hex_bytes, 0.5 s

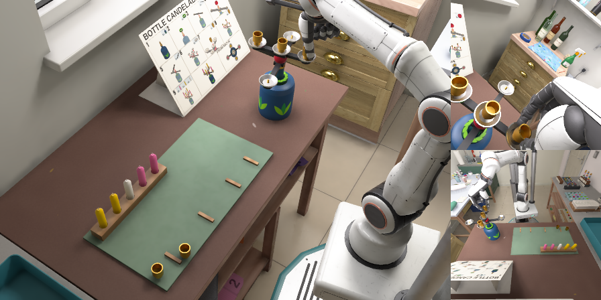R 246 877 1168, -1 100 0, 37 0 93, 4, tips 7 49 176, 31 85 177, 9 63 98, -14 59 88, -31 57 79. Camera 1934, 1 75 66, 100 -1 0

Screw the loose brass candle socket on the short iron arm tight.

7F88027FE800800800FFF7FD79180C7CA870824800800800800800800800800800
